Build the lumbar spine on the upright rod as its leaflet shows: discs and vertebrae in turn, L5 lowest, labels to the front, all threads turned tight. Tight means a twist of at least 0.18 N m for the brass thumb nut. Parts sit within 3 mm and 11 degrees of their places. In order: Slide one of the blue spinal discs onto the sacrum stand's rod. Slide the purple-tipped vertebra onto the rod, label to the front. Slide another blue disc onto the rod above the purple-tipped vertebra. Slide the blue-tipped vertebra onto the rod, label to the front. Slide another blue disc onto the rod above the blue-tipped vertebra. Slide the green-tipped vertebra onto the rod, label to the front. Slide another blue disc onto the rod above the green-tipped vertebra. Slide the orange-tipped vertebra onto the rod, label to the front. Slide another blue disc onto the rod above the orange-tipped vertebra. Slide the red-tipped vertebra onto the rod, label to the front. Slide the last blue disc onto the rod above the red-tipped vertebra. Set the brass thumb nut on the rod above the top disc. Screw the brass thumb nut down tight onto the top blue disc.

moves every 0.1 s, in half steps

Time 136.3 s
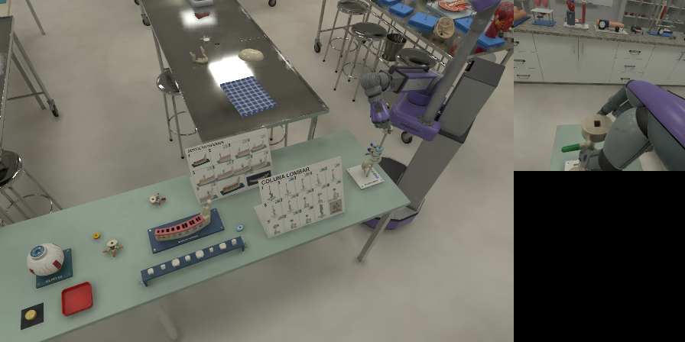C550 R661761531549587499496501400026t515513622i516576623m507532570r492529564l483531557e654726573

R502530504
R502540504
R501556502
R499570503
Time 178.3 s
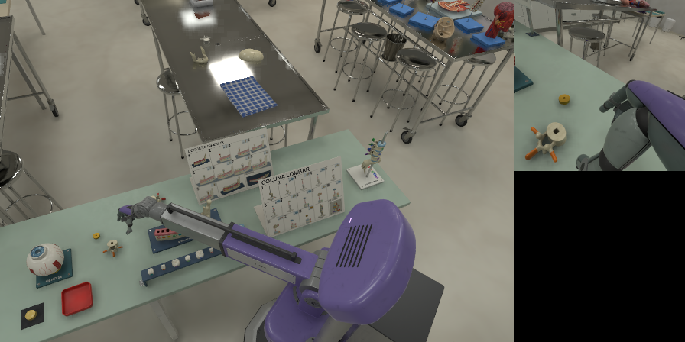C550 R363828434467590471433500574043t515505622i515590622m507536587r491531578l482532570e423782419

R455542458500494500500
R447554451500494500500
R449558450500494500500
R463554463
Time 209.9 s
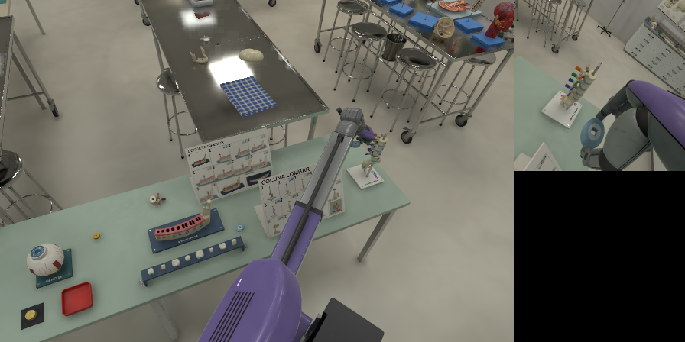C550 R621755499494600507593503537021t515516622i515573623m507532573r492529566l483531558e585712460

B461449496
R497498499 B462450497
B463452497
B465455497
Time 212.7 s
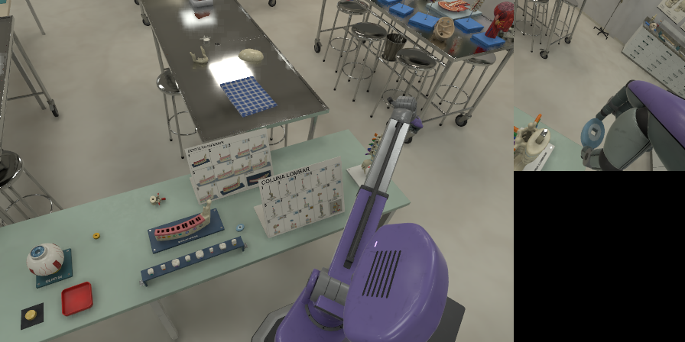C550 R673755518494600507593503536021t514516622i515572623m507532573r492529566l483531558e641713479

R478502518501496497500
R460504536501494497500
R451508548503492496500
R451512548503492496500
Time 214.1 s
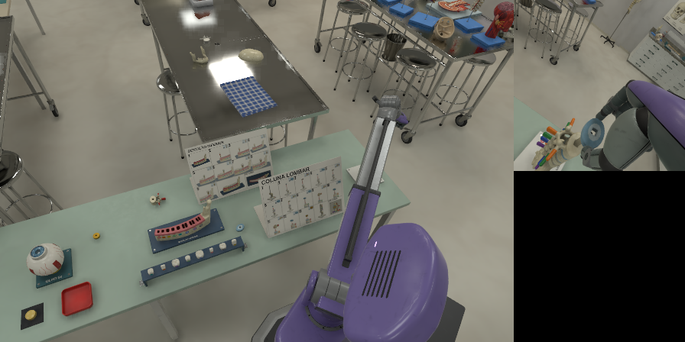C550 R663760529496600509590500543021t515516622i515572623m507532573r492529566l483531558e632718487

R498508496
R498510496
R499510498
R499510498
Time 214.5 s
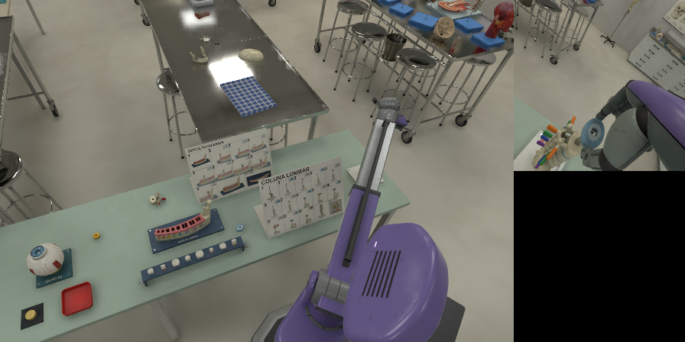C550 R663762529496600509590500543021t515516622i515572623m507532573r492529566l483531558e632720487

R499510498
R497508499
R497508499
R497508499
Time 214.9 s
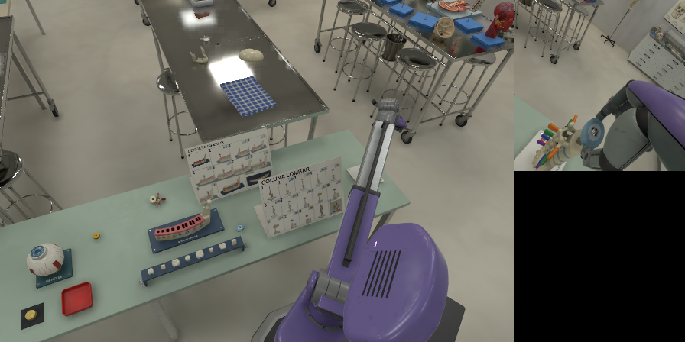C550 R663764529496600509590500543021t515516622i515572623m507532573r492529566l483531558e632722487

R499510498
hold
hold
hold
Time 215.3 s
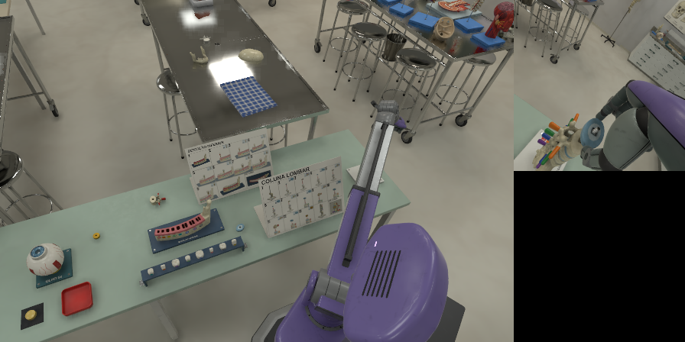C550 R663766529496600509590500543021t515516622i515572623m507532573r492529566l483531558e632723487

R498502496504500503500
R498506496509500504500
R497516495513500507500
R497526495515500508500
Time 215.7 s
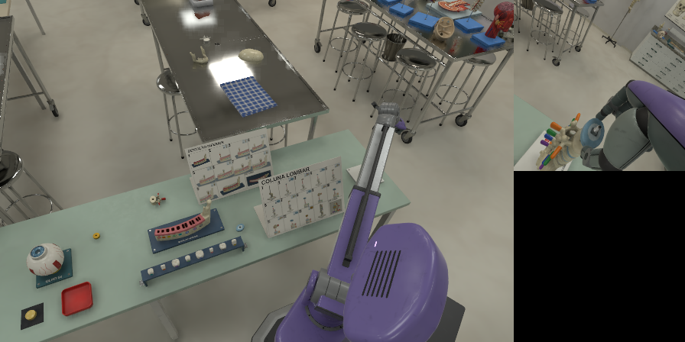C550 R663767529494599512591500543021t515516622i515572623m507532573r492529566l483531558e633725485

R498536496512500505500
R498536496508500503500
R498526496
R498516496t501506499i500494499r500500499l500500501
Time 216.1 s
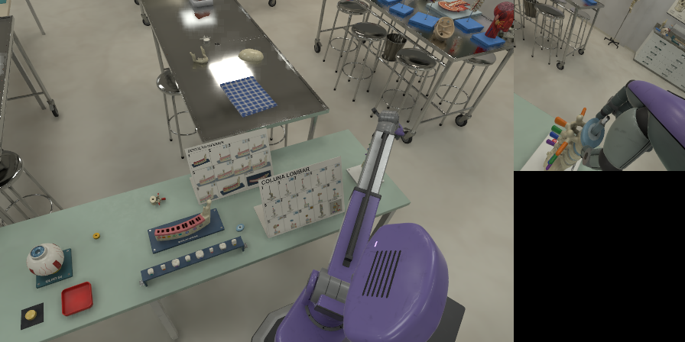C550 R663774529491598519590500543021t515516622i515573623m507532573r492529566l483531558e633731482

Rt500502500i500498500l500500501
R499502498t500499500i501500500r500500501l501500500
Ri501500500r499500500l501500500
Rt500498500i500501500r500500499
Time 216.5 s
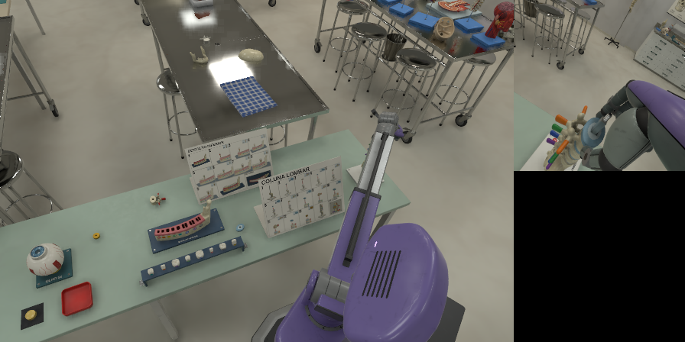C550 R663775529491598519590500543023t515515622i516574623m507532573r492529567l483530558e633732482

R497498499r500500499
Rt500496500i500503500
Rt500494500i500508500m500501504r500500503l500500502
Rt500493500i500510500m500502508r500500505l500501505
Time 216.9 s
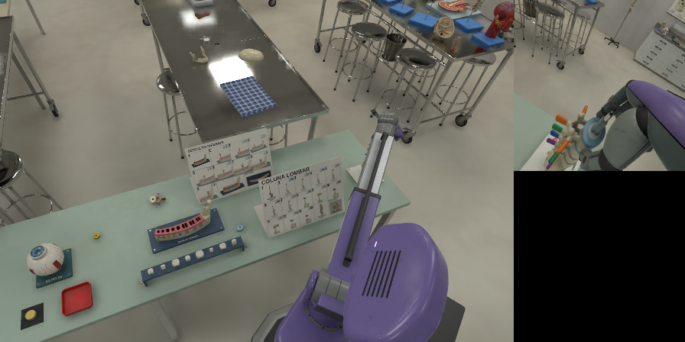C550 R663776529491598519590500543028t515512622i516577623m507532574r492529567l483530558e633732482

R499498498t500496500m500502510r500500506l500500505
Rt500499500m499503508r499502507l500501509
R499494498t500501500i500502500m499502506l500501506
R498484496r499502505l500501505
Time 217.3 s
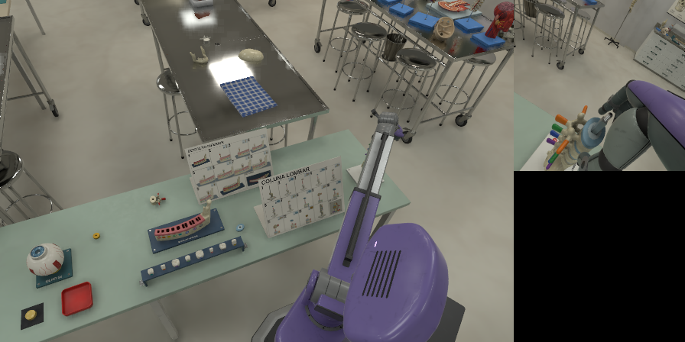C550 R663775529491598519590500543037t515508622i516586623m506535584r491530575l483531567e633732482

R502468487
R509452473m500501502l500501502
R501450454500506500500t500497500i500503499l500501502
R482458439503514501500l500501502
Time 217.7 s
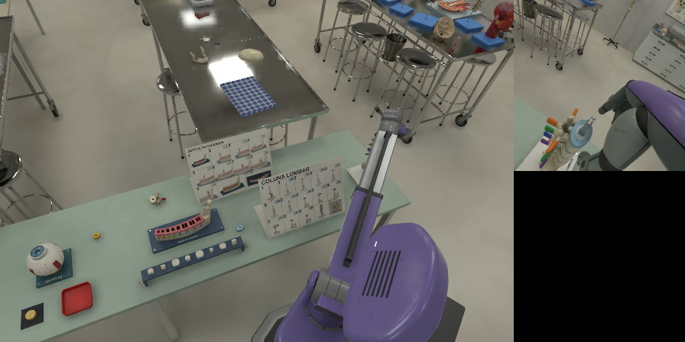C550 R664768525491598519591500542038t515508622i516587623m506536587r491531578l482532569e634726478

R449476436504520503500
R416496442504524503500
R393510459504522503500
R379520480504516500500l500500501
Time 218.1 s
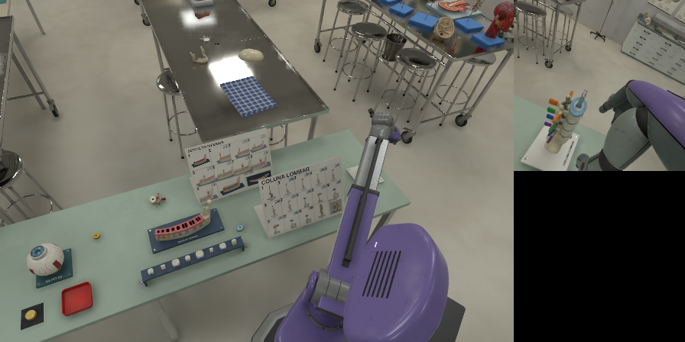C550 R651766514493597523596500529042t515506622i516589622m506537587r491531578l482532570e620725469

R376526497504506500500
R378528507504500503500
R397522511502496504500
R423516508
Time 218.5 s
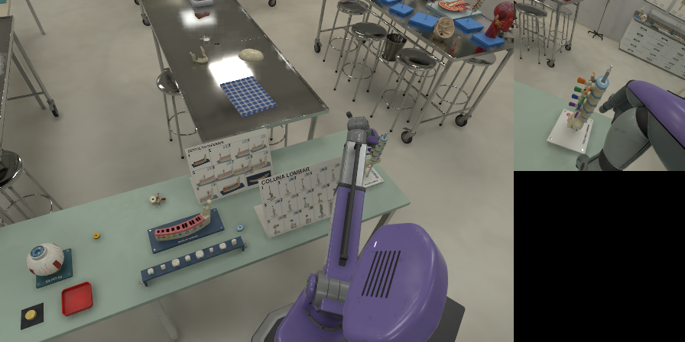C550 R629771515493596526596500526042t515505622i516589622m506537587r491531578l482532570e601730468

R454510503501498502500
R478504500
hold
hold
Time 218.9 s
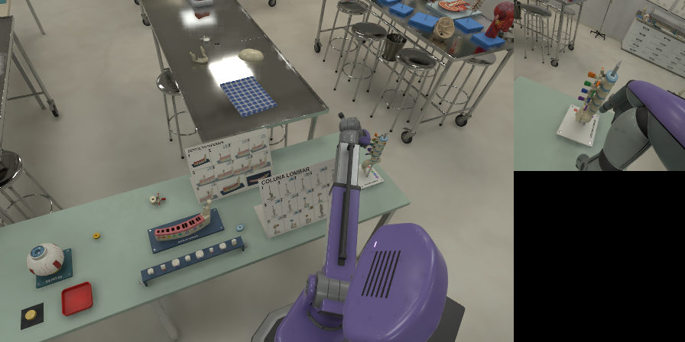C550 R623773516493596526596500527042t515505622i516589622m506537587r491531578l482532570e596732468

hold
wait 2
R502500499
hold
hold
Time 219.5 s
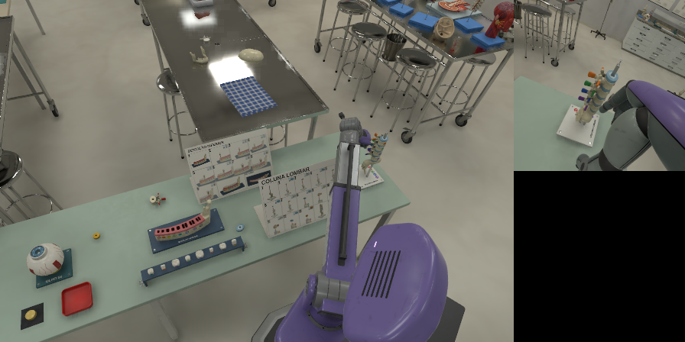C550 R623773516492596526596500527042t515505622i516589622m506537587r491531578l482532570e596732468

hold
hold
B503503500
B508509500
B514517500
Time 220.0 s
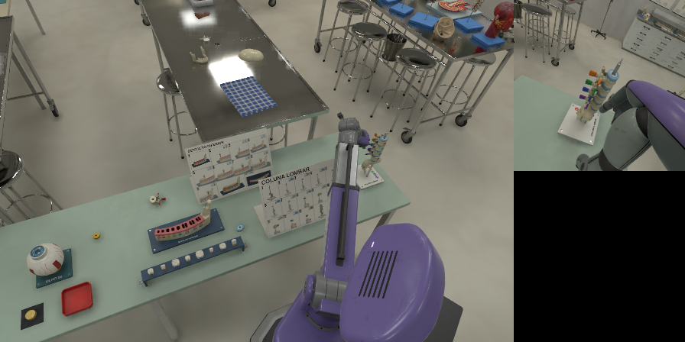C550 R620773515492596526596501527042t515505622i516589622m506537587r491531578l482532570e594732467

B519525501
B524531501
B530537501
B535543501
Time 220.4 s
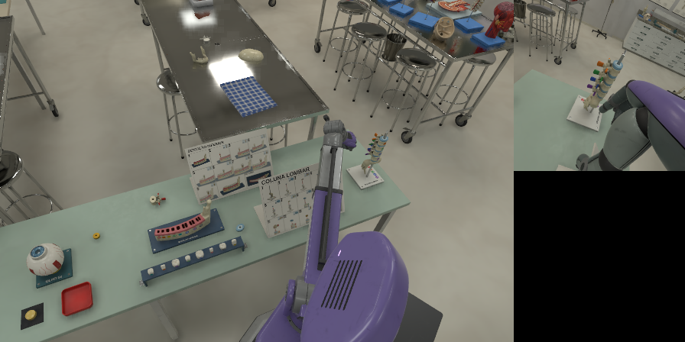C550 R603773511492596526596501527042t515505622i516589622m506537587r491531578l482532570e579732463

B539548501
B541551501
B544554501
B545556501
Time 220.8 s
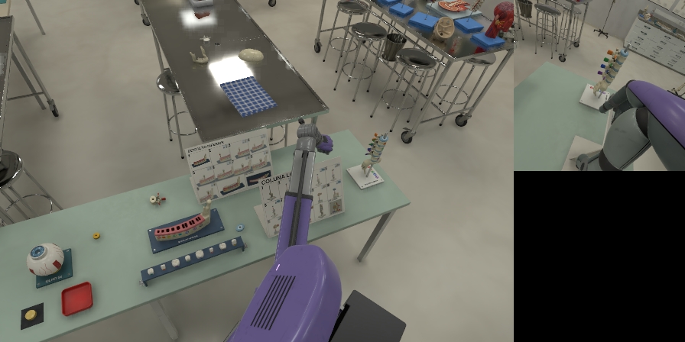C550 R575773504492596526596500528042t515505622i516589622m506537587r491531578l482532570e553732457

B546557501
B546557502
B546557502
B543553501
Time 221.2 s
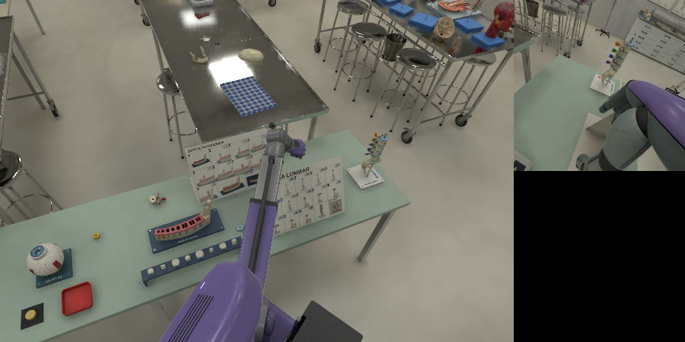C550 R545773497492596526596500528042t515505622i516589622m506537587r491531578l482532570e523732449

B541551501
B537546501
B535543501
B530537501
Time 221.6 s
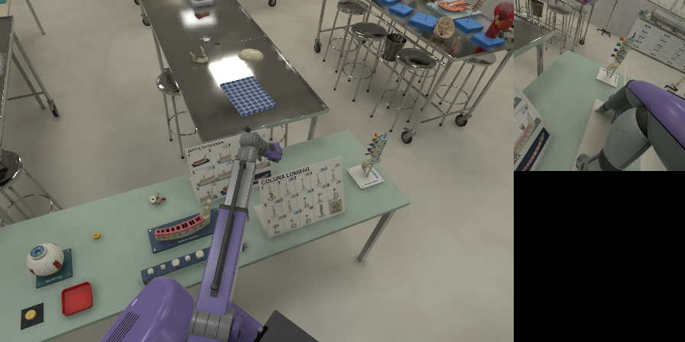C550 R521773491492596526596500528042t515505622i516589622m506537587r491531578l482532570e498732443

B525531501
B519524500
B514517500
B508510500
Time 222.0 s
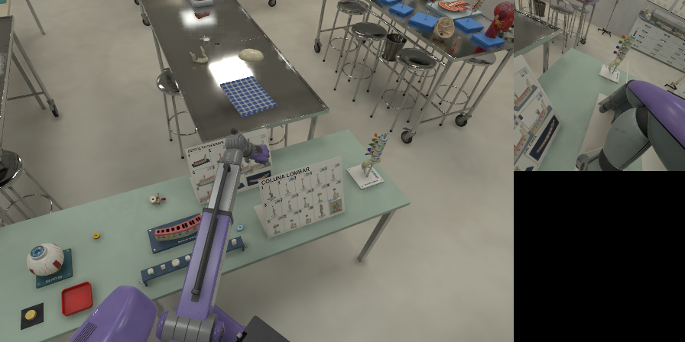C550 R509773488492596526596500528042t515505622i516589622m506537587r491531578l482532570e485732439

hold
hold
hold
hold
hold
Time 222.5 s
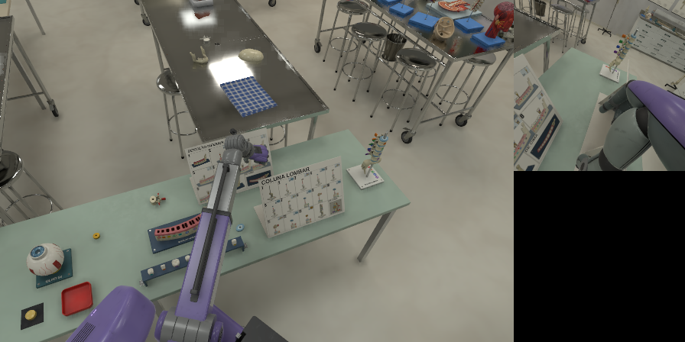C550 R509773488492596526596500528042t515505622i516589622m506537587r491531578l482532570e483732439

R485504497500502500500
R465512493503504501500
R434526489503506501500
R409536486504510500500
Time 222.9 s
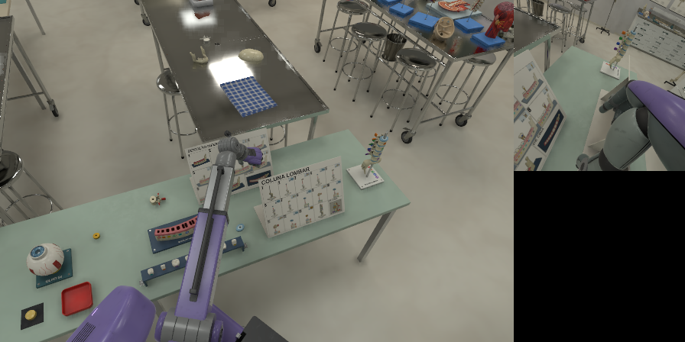C550 R501776487492596528597500526042t515505622i516589622m506537587r491531578l482532570e478734438

R392544484504512500500
R384548481505514502500
R383548482505512502500
R380548481505512502500
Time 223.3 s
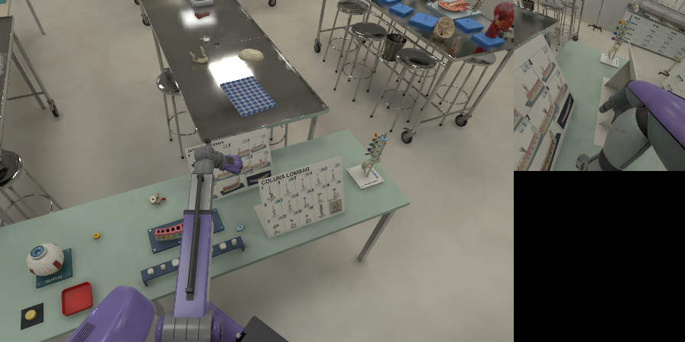C550 R480785484495595532599500517042t515505622i516589622m506537587r491531578l482532570e459742435

R380548481504512503500
R383548482504512503500
R383548482504512503500
R381550483504512500500
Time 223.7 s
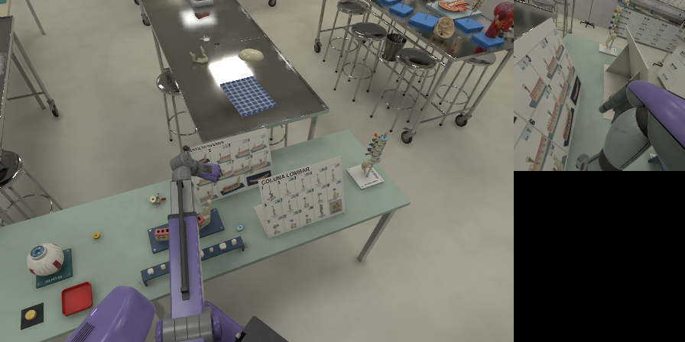C550 R457795481497593535600500509042t515505622i516589622m506537587r491531578l482532570e439751433

R381548483504514500500
R383550482505514502500
R383548482505512502500
R384548481505512502500
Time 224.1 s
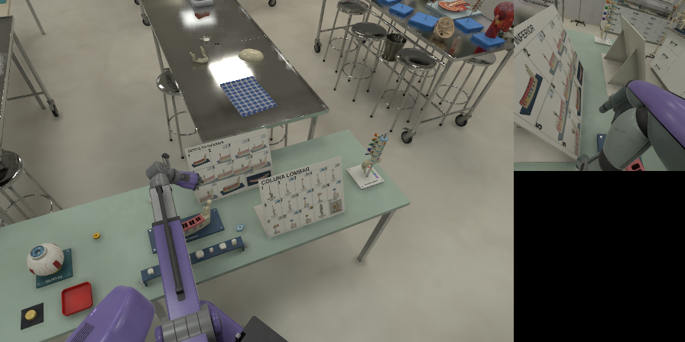C550 R435804478501592539600499500042t515505622i516589622m506537587r491531578l482532570e418760431

R383548482503512501500
R383548482503512501500
R383548482504512500500
R383548482505512502500
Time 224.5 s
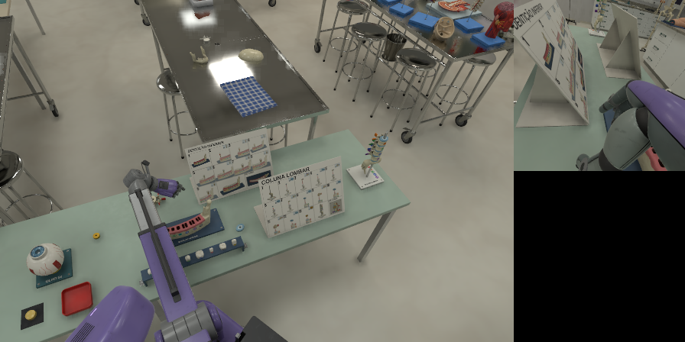C550 R415812475504591542600499492042t515505622i516589622m506537587r491531578l482532570e397768431

R383550482505512502500
R383548484505512502500
R388546484504512500500
R395544485503512501500
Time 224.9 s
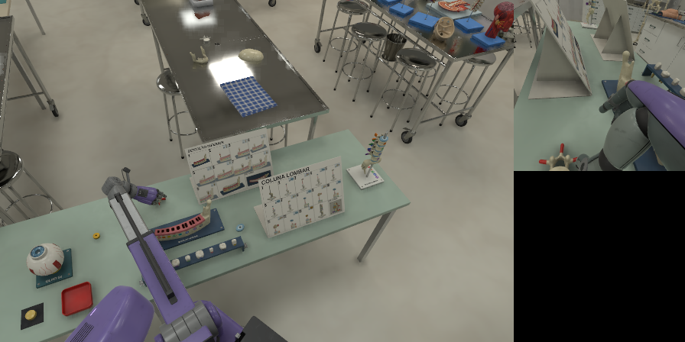C550 R390823472508589545599499483042t515505622i516589622m506537587r491531578l482532570e376777431

R419534488503510501500
R443524491
R472510494
hold
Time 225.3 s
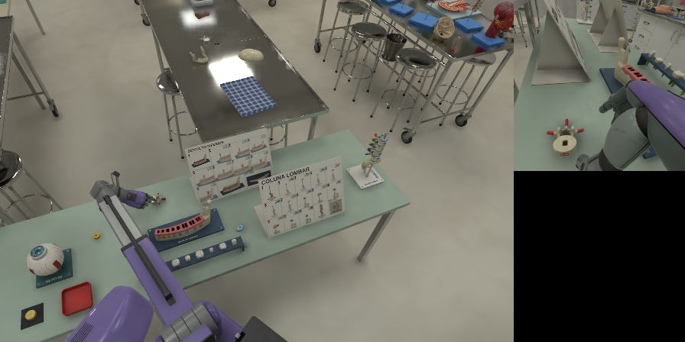C550 R380827471510588546598500479042t515505622i516589622m506537587r491531578l482532570e363782431

hold
hold
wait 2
R505510509
R508524523500498500500
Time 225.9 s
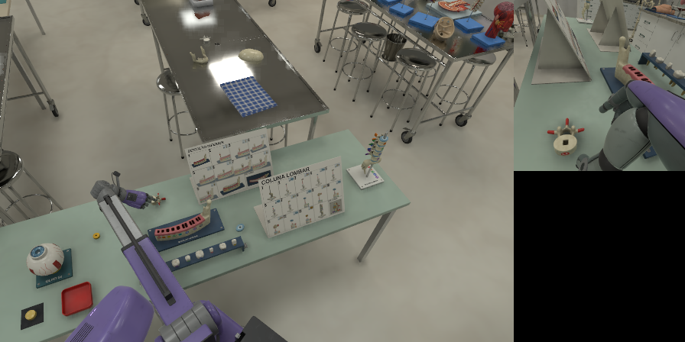C550 R380828471509589546598500480042t515505622i516589622m506537587r491531578l482532570e364782431

R514546540500496500500
R518564552500492500500
R517572550500492500500
R513566538
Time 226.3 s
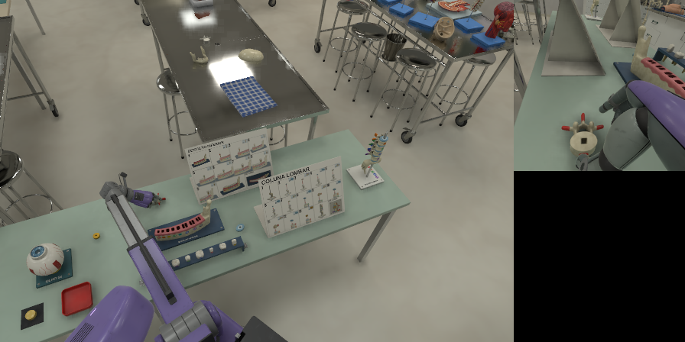C550 R383841481508589546599500484042t515505622i516589622m506537587r491531578l482532570e366792438

R508552520
R504538507
R502522499
R502510499
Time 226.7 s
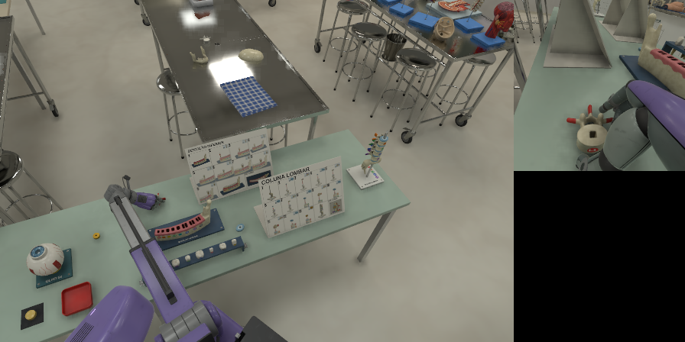C550 R384847483508589546599500484042t515505622i516589622m506537587r491531578l482532570e367799441

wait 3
Rt500503500i500497500
Rt500504500i500495500
hold
Ri499494500
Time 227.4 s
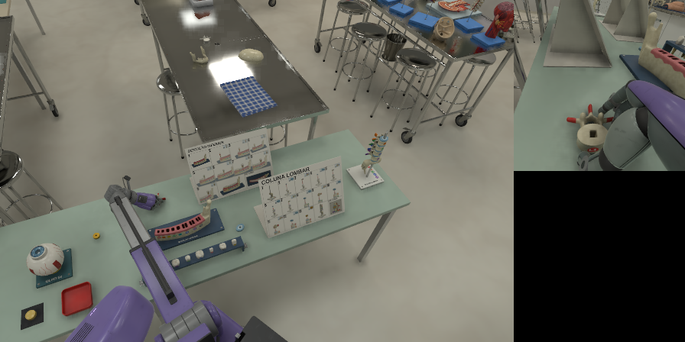C550 R384848483508589546599500484036t515509622i516584622m506537587r491531578l482532570e367800441

Rt499502500i499492500
Ri499490500
Rt500502500
Rt500503500i500494500
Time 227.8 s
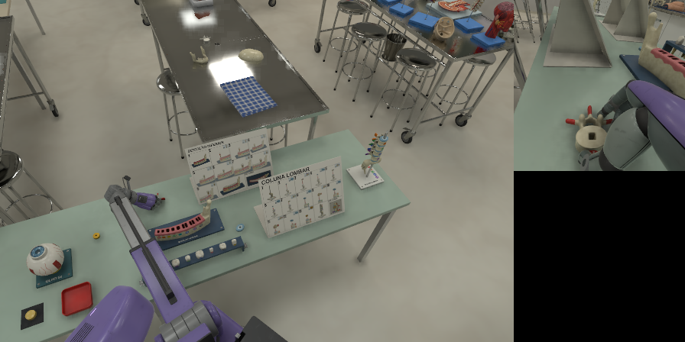C550 R384848483508589546599500484031t515510622i515576622m506536587r491531578l482532570e367800441

Ri500501500
Rt500507499i501494500m500499499r500500498
Rt501514498i502485498m500498496r501499496l501499497
Rt501519496i503476496l502499496
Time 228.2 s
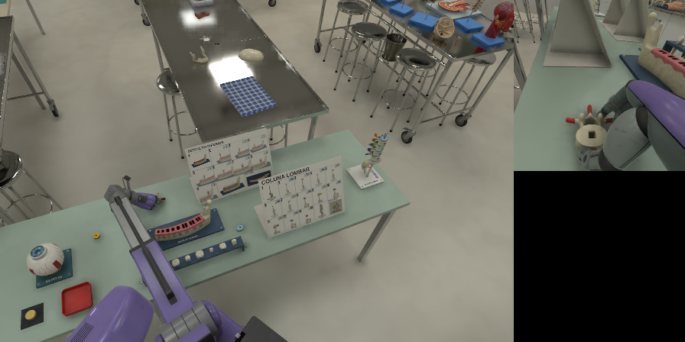C550 R384848483508589546599500484026t515514622i515576623m506535585r491531577l482532568e367800441

Rt501518497m500498496r500499496
Rt501520496i503476496m501498496r500499496l502500496
Rm501498496r500499496l501499496
Rm500499496r500499496l501499496
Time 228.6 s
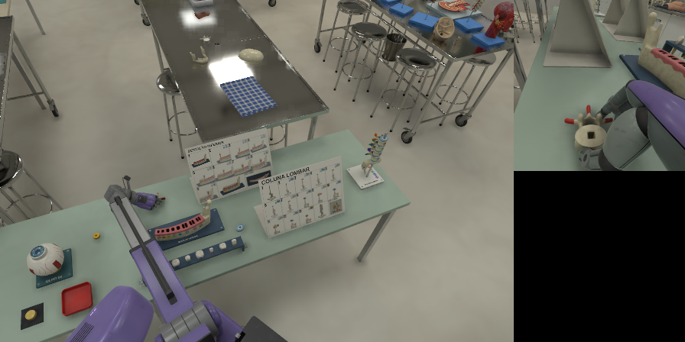C550 R384848483508589546599500484025t515514622i516574623m507533580r492530573l484531563e367800441

Rm500499496r500499496l501499496
Rm500499496r500499496
R500492500m500499496r500499496l500500498
R502482499500498500500m500499496r500499496l500500498
R506462499500496500500
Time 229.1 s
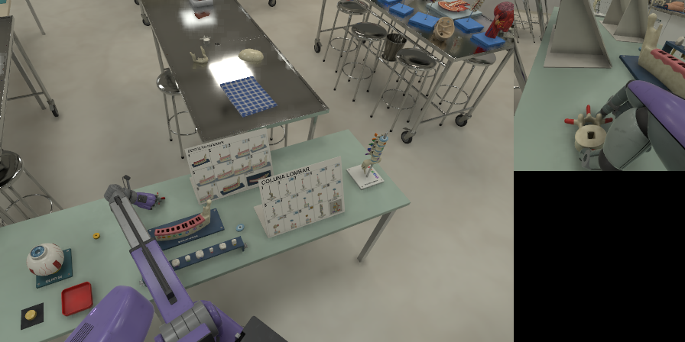C550 R384847483507589546599500484024t515514622i516574623m507532576r492528569l484530559e367799441

R514442497500494500500t502521495m500500497r500500496l500501499
R535426498500486500500
R556420495500478500500
R579418495503468501500m500501498r500500497l500501500
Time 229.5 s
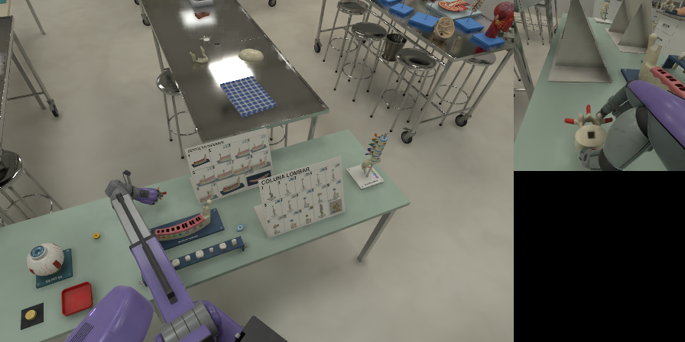C550 R389834482503589546600500493024t515514622i516575623m507532572r492528566l483531557e374788437

R591422493503462501500
R597422495500458500500
R598422494500458500500
R599422496502460499500
